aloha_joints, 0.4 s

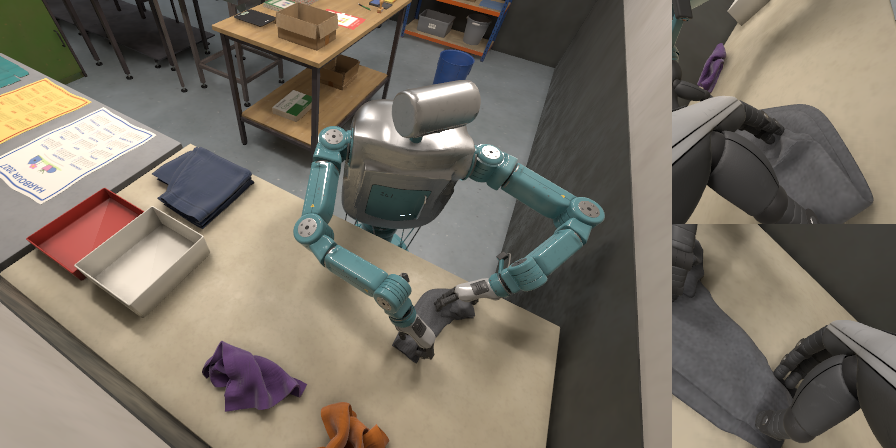R joints 88 9 -65 70 68 -67 -4, 634 39 827, -1 -1 -100, 53 85 -1, 38, tips 15 21 124, 21 73 125, 4 74 125. L joints 99 61 -89 111 106 -53 -35, 499 183 819, 1 -3 -100, -21 98 -4, 96, tips 15 12 123, 22 -106 124, 4 -107 126. Torso joints 155. Base. Camera 928 -207 1684, -62 0 -79, -9 99 7
[1.730, 1.064, -1.553, 1.940, 1.851, -0.917, -0.616, 1.00, 0.015, 0.012, 0.123, 0.022, -0.106, 0.124, 0.004, -0.107, 0.126, 1.539, 0.156, -1.126, 1.218, 1.180, -1.177, -0.077, 0.39, 0.015, 0.021, 0.124, 0.021, 0.073, 0.125, 0.004, 0.074, 0.125, 0.155, 0.000, 0.000, 0.000]

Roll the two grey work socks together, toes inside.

[1.730, 1.064, -1.553, 1.939, 1.851, -0.917, -0.617, 1.00, 0.016, 0.012, 0.123, 0.022, -0.106, 0.124, 0.004, -0.107, 0.125, 1.532, 0.159, -1.127, 1.222, 1.176, -1.172, -0.077, 0.39, 0.015, 0.021, 0.124, 0.021, 0.074, 0.125, 0.004, 0.073, 0.125, 0.155, 0.000, 0.000, 0.000]
